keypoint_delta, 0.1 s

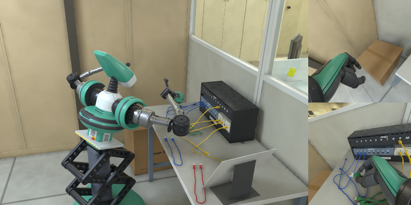R 157 823 1897, -12 67 73, 98 -4 19, 1, tips 13 35 124, 16 57 126, 6 45 63, -10 43 56, -22 41 51. L -231 814 2200, 22 98 -2, -10 0 -100, 14, tips 15 -27 124, 15 -68 126, 6 -43 74, -10 -40 66, -21 -39 59. Base. Camera 1776, 0 41 91, 100 0 0

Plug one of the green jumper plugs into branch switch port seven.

R463478514499489509491490508t504525490i505474488m500500500r500500500l501499501 L500500500499501496500501505t500500500i500500500m500500500r500500500l500500500
